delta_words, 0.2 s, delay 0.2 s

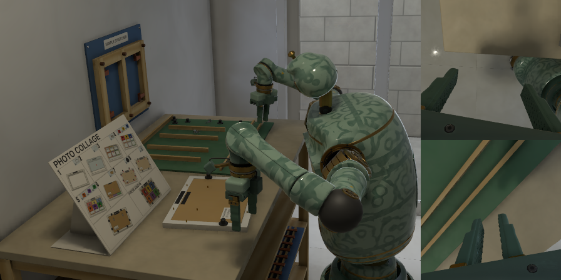R 173 697 2106, -7 100 7, 78 1 62, 21. L 48 660 1216, -1 100 0, 47 0 88, 86. Base. Camera 791, -2 35 94, 100 6 0

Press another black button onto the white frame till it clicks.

R right 75 down 5 away 98 tipnear 3 cw 19 tipright 3 L right 0 tipaway 0 B500500500
